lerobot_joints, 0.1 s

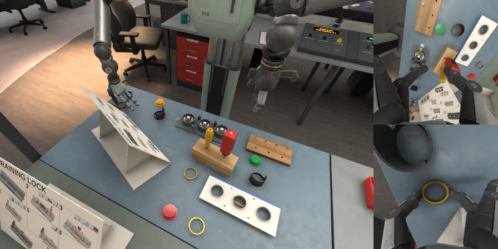R joints 81 67 -121 99 -51 -9 30, 415 -424 18, 0 1 -100, 0 100 1, 54, tips 0 -37 145, 23 101 130, 0 34 147, -23 101 130. L joints 127 53 -122 122 -77 18 -10, 447 277 316, 0 -1 -100, 97 26 -1, 32, tips 0 26 145, 23 -103 129, 0 -24 147, -23 -101 131. Torso joints 833. Base. Camera 1024 277 759, -62 -28 -73, -44 90 2
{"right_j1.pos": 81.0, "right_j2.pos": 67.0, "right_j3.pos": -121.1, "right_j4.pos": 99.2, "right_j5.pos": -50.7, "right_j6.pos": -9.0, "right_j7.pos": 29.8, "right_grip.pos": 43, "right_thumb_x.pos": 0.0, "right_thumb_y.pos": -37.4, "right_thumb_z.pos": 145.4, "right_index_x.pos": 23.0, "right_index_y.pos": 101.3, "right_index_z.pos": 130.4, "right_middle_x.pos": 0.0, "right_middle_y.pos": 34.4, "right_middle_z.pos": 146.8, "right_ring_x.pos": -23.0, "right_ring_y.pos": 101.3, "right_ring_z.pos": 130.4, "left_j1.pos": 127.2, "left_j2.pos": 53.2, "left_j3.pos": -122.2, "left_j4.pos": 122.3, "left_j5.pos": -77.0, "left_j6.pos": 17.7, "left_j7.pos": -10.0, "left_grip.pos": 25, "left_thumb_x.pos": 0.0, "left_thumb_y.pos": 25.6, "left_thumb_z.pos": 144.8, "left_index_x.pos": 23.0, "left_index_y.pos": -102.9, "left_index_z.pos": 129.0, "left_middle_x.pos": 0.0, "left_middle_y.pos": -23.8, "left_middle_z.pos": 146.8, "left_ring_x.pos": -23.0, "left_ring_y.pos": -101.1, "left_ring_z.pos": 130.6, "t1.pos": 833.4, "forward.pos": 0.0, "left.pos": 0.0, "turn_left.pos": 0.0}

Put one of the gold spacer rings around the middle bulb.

{"right_j1.pos": 80.9, "right_j2.pos": 67.0, "right_j3.pos": -121.1, "right_j4.pos": 99.2, "right_j5.pos": -50.6, "right_j6.pos": -8.9, "right_j7.pos": 29.7, "right_grip.pos": 26, "right_thumb_x.pos": 0.0, "right_thumb_y.pos": -7.4, "right_thumb_z.pos": 135.4, "right_index_x.pos": 23.0, "right_index_y.pos": 97.8, "right_index_z.pos": 132.9, "right_middle_x.pos": 0.0, "right_middle_y.pos": -8.3, "right_middle_z.pos": 128.3, "right_ring_x.pos": -23.0, "right_ring_y.pos": 97.8, "right_ring_z.pos": 132.9, "left_j1.pos": 127.2, "left_j2.pos": 53.2, "left_j3.pos": -122.2, "left_j4.pos": 122.3, "left_j5.pos": -77.0, "left_j6.pos": 17.7, "left_j7.pos": -10.0, "left_grip.pos": 25, "left_thumb_x.pos": 0.0, "left_thumb_y.pos": 26.5, "left_thumb_z.pos": 145.4, "left_index_x.pos": 23.0, "left_index_y.pos": -102.8, "left_index_z.pos": 129.1, "left_middle_x.pos": 0.0, "left_middle_y.pos": -23.7, "left_middle_z.pos": 146.9, "left_ring_x.pos": -23.0, "left_ring_y.pos": -102.8, "left_ring_z.pos": 128.8, "t1.pos": 833.3, "forward.pos": -0.1, "left.pos": -0.1, "turn_left.pos": 0.0}
